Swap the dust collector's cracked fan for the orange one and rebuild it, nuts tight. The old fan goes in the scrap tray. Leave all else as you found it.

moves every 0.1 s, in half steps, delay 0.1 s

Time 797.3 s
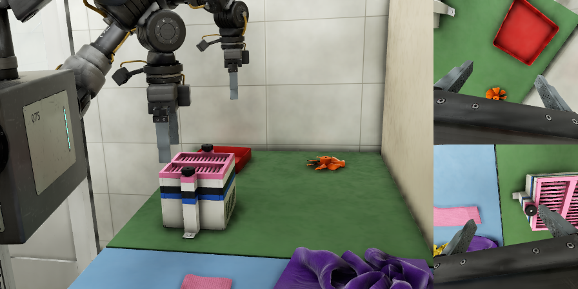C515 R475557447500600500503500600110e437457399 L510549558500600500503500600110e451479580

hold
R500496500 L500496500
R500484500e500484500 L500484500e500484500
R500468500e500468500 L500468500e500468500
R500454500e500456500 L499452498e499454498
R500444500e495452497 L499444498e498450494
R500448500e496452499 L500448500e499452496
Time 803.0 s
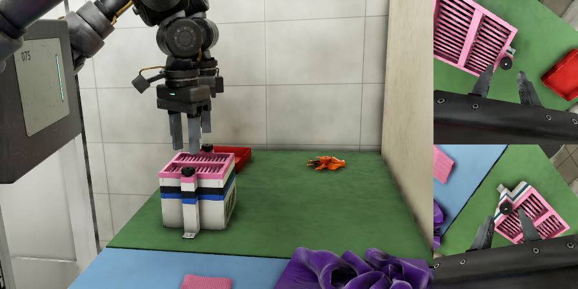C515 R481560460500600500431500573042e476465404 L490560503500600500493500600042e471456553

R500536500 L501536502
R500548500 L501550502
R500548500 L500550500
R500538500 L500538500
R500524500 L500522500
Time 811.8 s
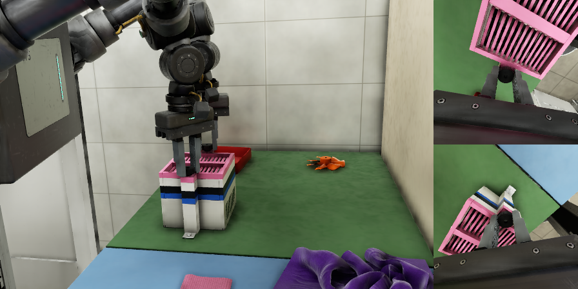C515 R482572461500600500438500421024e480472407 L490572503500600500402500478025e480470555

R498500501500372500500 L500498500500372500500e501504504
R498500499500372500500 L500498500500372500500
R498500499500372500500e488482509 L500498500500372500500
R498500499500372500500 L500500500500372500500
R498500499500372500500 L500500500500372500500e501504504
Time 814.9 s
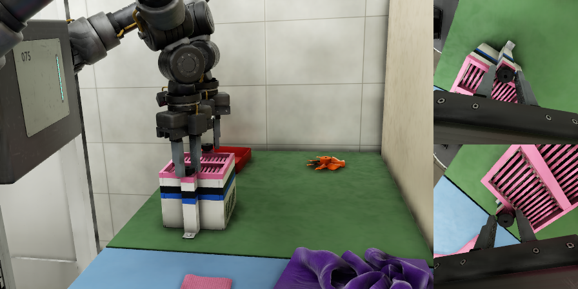C515 R481572461500600500581500558034e473462413 L491572503500600500600500494034e482475558

R500500500500628500500e511514489 L499498498500628500500e497490497
R500500500500628500500 L499500498499628498500
R500500500500628500500 L500500500499628498500
R498500501500628500500e510514491 L498500501500628500500e496490495
R500500500500628500500 L500500500500628500500
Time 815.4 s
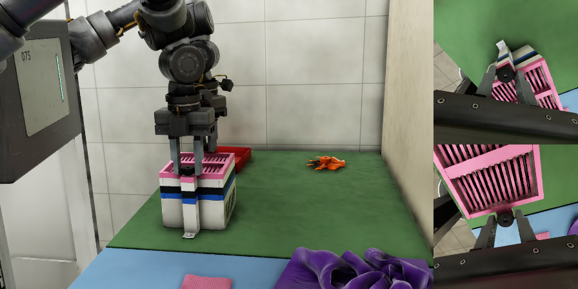C515 R481572461500600500593500463034e476465410 L490572503500600500548500412034e482474557

R500500500500630500500 L500500500500630500500
R500500500500628500500e509516493 L501500502499628498500e496492495
R500500500500628500500 L500500500499628498500
R500500500498628501500 L500498500500628500500
R498500501500628500500e509516493 L500500500500628500500e496492495
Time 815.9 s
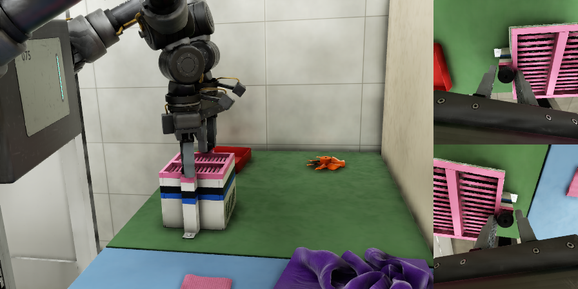C515 R482572461500600500507500400034e478469408 L491572503500600499443500418034e481471556

R500500500500628500500 L500500500500628500500
R500500500500628500500 L500500500500628500500
R500500500500626500500e507516496 L500500500499626498500e496490495
R500500500500628500500 L500500500499628498500
R500500500500628500500 L500500500500630500500
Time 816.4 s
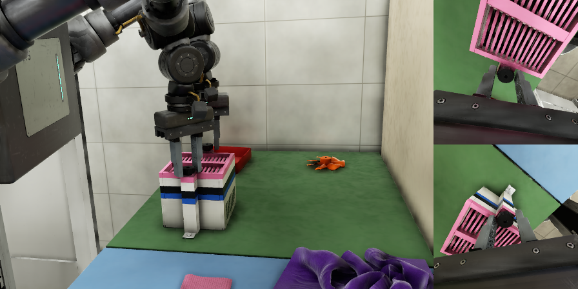C515 R481572461500600500409500458034e481474405 L491572503500600500403500525034e480469555

R500500500500630500500e507516496 L499500498500630500500e496492493
R500500500500620500500 L500500500500618500500
R500500500500580500500 L501500502500578500500
L500498500500534500500
R500500500
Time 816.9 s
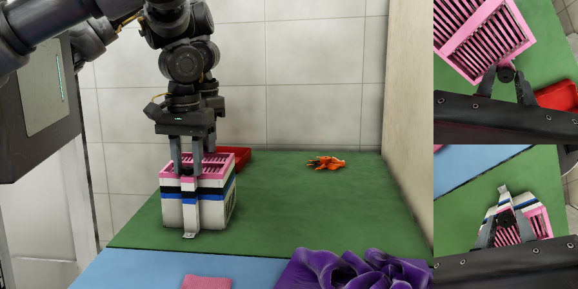C515 R481572461500600500411500546034e482477405 L491572503500600500460500592034e479467554

hold
hold
R500500500501492502466 L500500500500492500466
R500500500501478502500 L500500500500476500500
R500500500500440500500e495488504 L500500500500438500500
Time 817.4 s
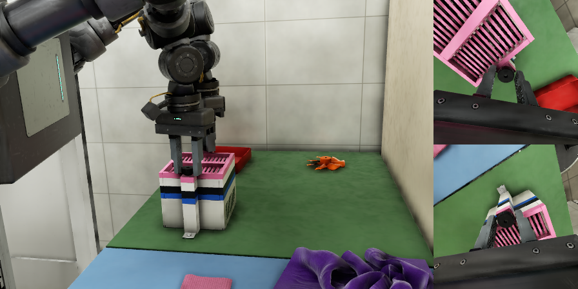C515 R481572461500600500411500545034e482477404 L491572503500600500460500591034e479467554

R500500500500400500500 L500500500500400500500
R500500500500378500500 L500500500500378500500e502504501
R500500500500372500500 L500500500500372500500
R500500500500372500500e489480507 L500500500500370500500
R500500500502370499500 L500500500500370500500
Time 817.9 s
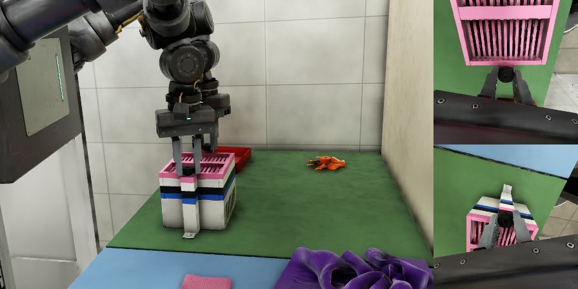C515 R481572461500600500406500467025e481474406 L491572503500600500406500534026e480469555

R498500501502370499500 L500500500500370500500e502506501
R498500501500372500500 L500500500500372500500
R498500499500372500500e490480509 L500500500500372500500
R498500499502372499500 L500500500500372500500
R498500499502372499500 L500500500500372500500e503506503
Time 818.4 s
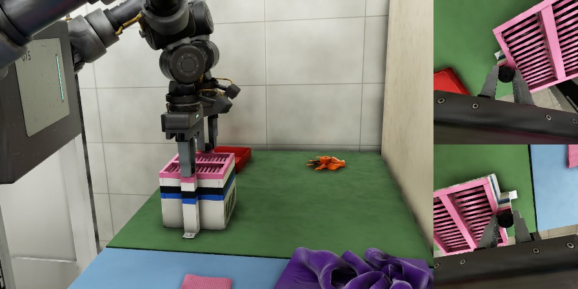C515 R482572461500600500500500400025e478469408 L490572503500600500437500422026e481471556

R498500499500372500500 L500500500498372501500
R498500499500370500500e488480509 L500500500498372501500
R499500498500372500500 L500500500498372501500
R499500498500372500500 L500500500500370500500e502504506
R499500498500372500500 L500500500500372500500
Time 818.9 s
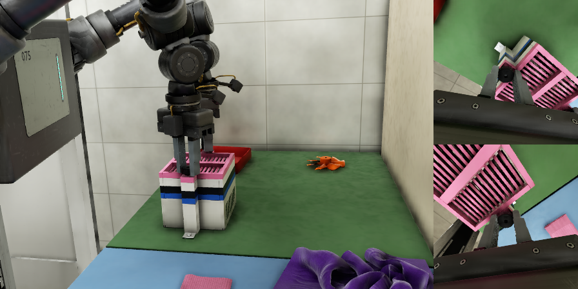C515 R481572461500600500584500446025e476465410 L490572503500600500531500405026e481473557

R499500498500372500500e487482512 L500500500500372500500
R499500498500372500500 L500500500500372500500
R499500498500372500500 L500500500500372500500e502506506
R499500498500370500500 L500500500500372500500
R499500498500372500500e485482514 L500500500500372500500e502504506
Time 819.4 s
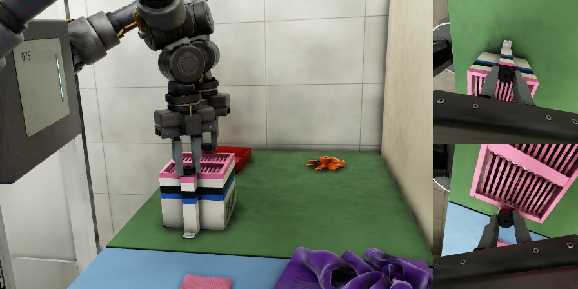C515 R481572461500600500579500561025e473461413 L490572503500600500600500497026e482475558

R499500498500372500500 L500500500500372500500
R499500498500372500500 L500500500500370500500
R499500498500378500500 L500500500500378500500e502506506
R499500498500422500500 L500500500500422500500
R500500500500466500500 L500500500500468500500
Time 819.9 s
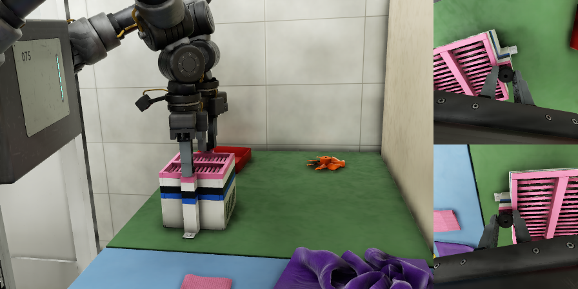C515 R481572461500600500486500599025e470458416 L491572503500600500551500586026e483477558

hold
hold
hold
R500500500500508500510 L500500500500506500510
R500500500500524500509 L500500500500522500508
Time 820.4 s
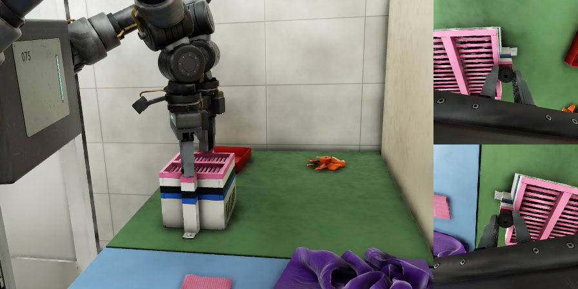C515 R481572461500600500479500598025e470458416 L491572503500600500546500589026e483477559

R500500500500562500500e505502495 L500500500500562500500
R500500500500600500500 L500500500500600500500
R500500500500622500500 L500500500499622498500e495490497
R500500500500628500500 L500500500500628500500
R500498500500628500500e511512487 L500500500500628500500
